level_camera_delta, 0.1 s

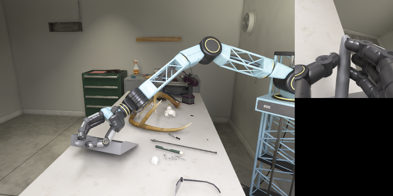R -238 360 696, -68 42 -59, -71 -56 42, 20, tips 0 -19 173, 30 9 174, 0 24 179, -30 15 176. Camera 493, 0 27 96, 100 1 0

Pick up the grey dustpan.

R503470509487499504485t500519492i500498499m500476490r500490496
